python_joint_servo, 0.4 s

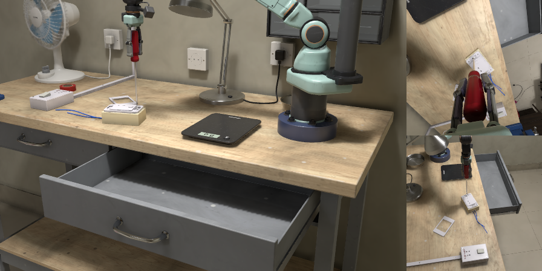R joints 28 51 5 50 19 77 9, 458 -238 379, 2 -1 -100, 79 62 1, 27. Camera 658 1141 617, -27 -90 -35, -96 29 0
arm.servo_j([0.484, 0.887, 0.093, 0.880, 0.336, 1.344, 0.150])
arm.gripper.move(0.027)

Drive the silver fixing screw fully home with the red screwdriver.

arm.servo_j([0.477, 0.873, -0.053, 0.904, -0.191, 1.345, -0.530])
arm.gripper.move(0.000)
